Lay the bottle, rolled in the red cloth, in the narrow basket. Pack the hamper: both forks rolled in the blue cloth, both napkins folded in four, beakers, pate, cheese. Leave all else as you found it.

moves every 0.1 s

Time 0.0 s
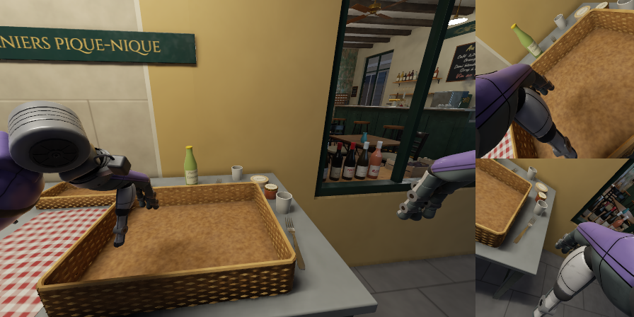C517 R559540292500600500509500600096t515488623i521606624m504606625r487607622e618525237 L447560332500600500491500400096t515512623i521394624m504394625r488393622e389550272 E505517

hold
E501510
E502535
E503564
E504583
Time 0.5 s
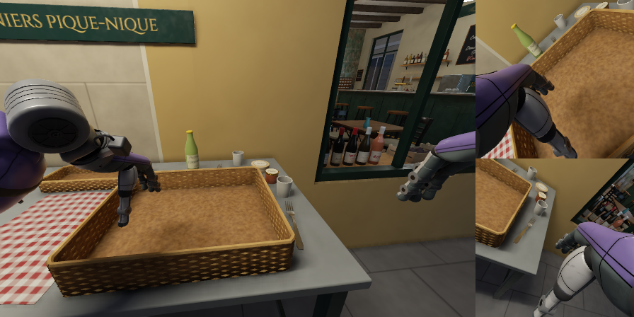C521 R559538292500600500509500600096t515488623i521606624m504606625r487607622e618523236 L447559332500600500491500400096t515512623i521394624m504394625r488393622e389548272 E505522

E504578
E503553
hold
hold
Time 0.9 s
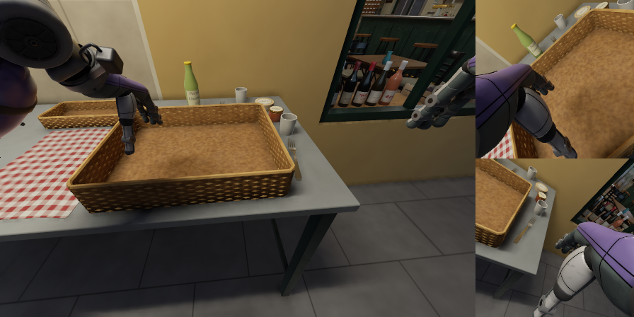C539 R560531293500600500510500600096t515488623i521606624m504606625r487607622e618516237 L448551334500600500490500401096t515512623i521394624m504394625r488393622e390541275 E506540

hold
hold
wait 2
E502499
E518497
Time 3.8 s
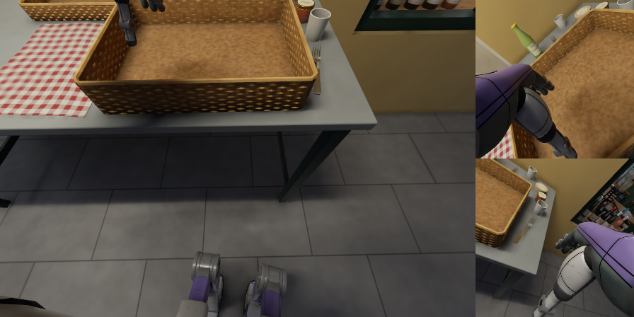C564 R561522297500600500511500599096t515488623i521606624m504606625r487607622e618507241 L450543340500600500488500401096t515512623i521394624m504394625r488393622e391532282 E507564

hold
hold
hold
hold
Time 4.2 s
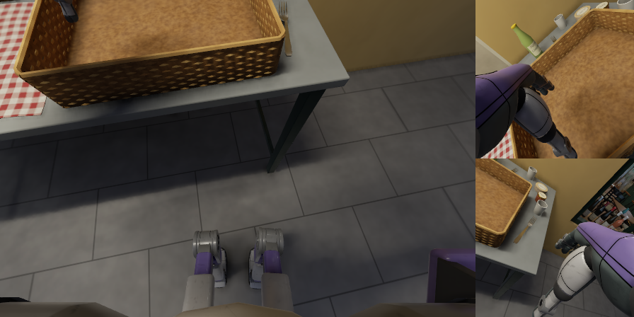C568 R553521306500600500499500600096t515488623i521606624m504606625r487607622e617506257 L437542335500600500500500400096t515512623i521394624m504394625r488393622e386531270 E500569

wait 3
B501501500
B502504502
B504509503
B506513505
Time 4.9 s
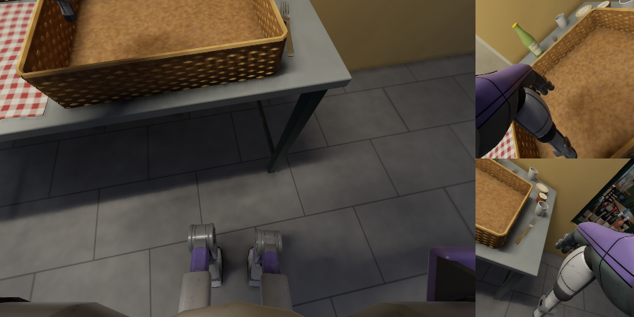C568 R553521306500600500499500600096t515488623i521606624m504606625r487607622e616506257 L437542335500600500501500400096t515512623i521394624m504394625r488393622e385531270 E500569

B509517506
B511521507
B512524508
B513527510
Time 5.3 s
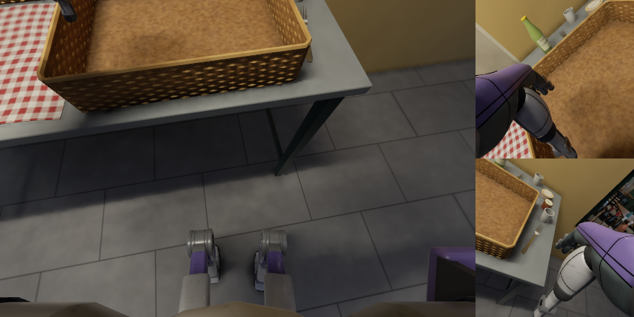C568 R553521306500600500499500600096t515488623i521606624m504606625r487607622e616506257 L437542335500600500501500400096t515512623i521394624m504394625r488393622e385531270 E500569

B514530511
B516533511
B517535512
B518536513
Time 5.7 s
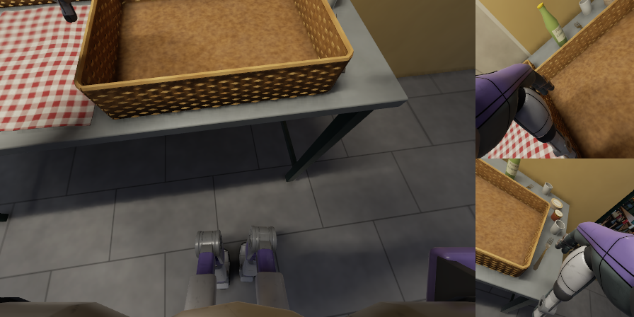C568 R553521306500600500499500600096t515488623i521606624m504606625r487607622e617506257 L437542335500600500501500400096t515512623i521394624m504394625r488393622e385531270 E500569

B518538514
B519539514
B519539514
B519539514
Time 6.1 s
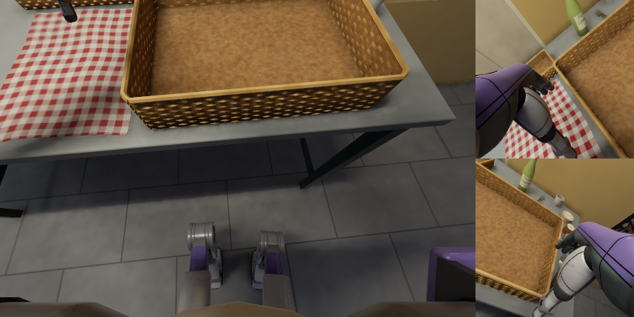C568 R553521306500600500499500600096t515488623i521606624m504606625r487607622e614506259 L437542335500600500501500400096t515512623i521394624m504394625r488393622e383531270 E500569

B519538513
B518536513
B517535512
B516533512
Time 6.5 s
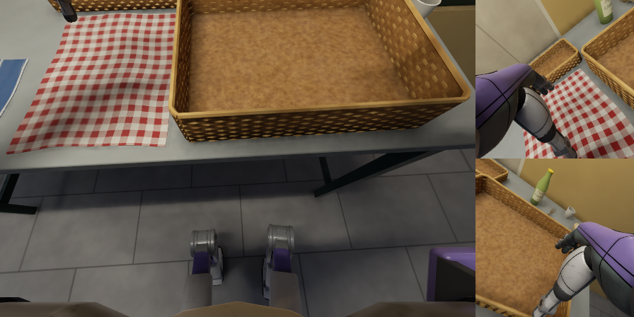C568 R553521306500600500499500600096t515488623i521606624m504606625r487607622e614506258 L437542335500600500501500400096t515512623i521394624m504394625r488393622e383531270 E500569

B515531511
B514529510
B512525509
B511521508
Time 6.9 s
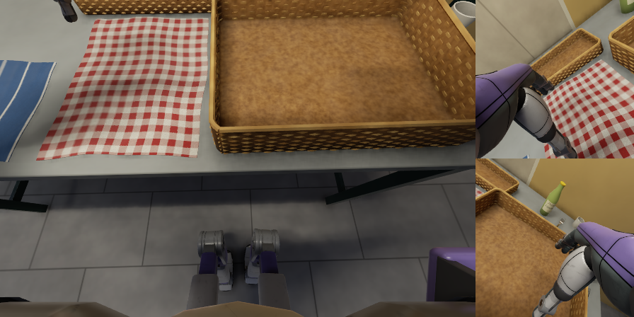C568 R553521306500600500499500600096t515488623i521606624m504606625r487607622e617506257 L437542335500600500501500400096t515512623i521394624m504394625r488393622e386531270 E500569

B509518507
B507515505
B505511503
B503506502
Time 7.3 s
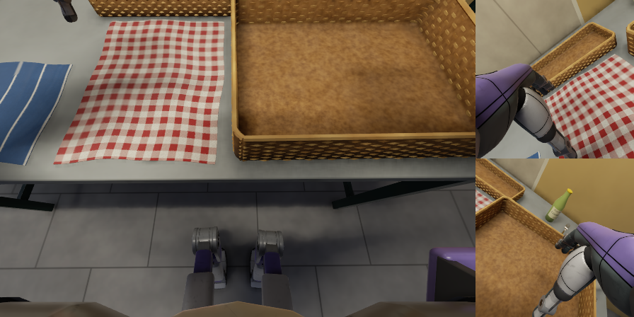C568 R553521306500600500499500600096t515488623i521606624m504606625r487607622e617506257 L437542335500600500501500400096t515512623i521394624m504394625r488393622e386531270 E500569

hold
hold
hold
hold
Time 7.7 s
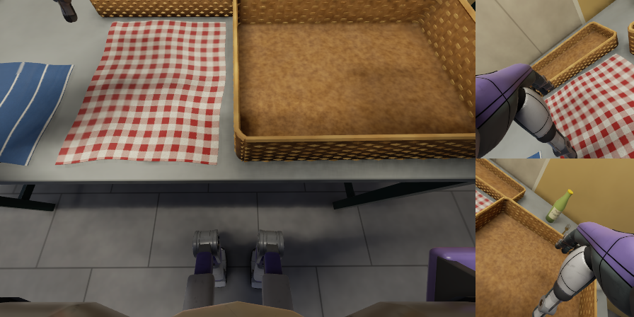C568 R553521306500600500499500600096t515488623i521606624m504606625r487607622e616506257 L437542335500600500501500400096t515512623i521394624m504394625r488393622e385531270 E500569

hold
E496490
E487465
E474431
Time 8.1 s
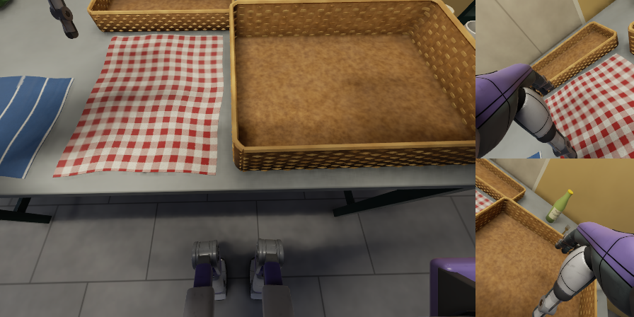C564 R551522306500600500496500600096t515488623i521606624m504606625r487607622e616507259 L434543332500600500503500400096t515512623i521394624m504394625r488393622e385532266 E498564

E462401
E456387
E458392
E468417
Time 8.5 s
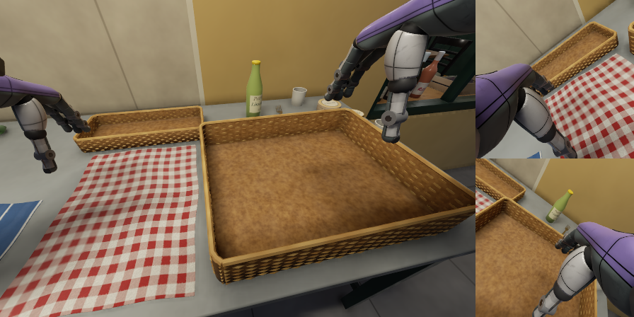C538 R538531308500600500480500598096t515488623i521606624m504606625r487607622e610516272 L419552314500600500520500402096t515512623i521394624m504394625r488393622e381541240 E488538

hold
hold
hold
hold
hold
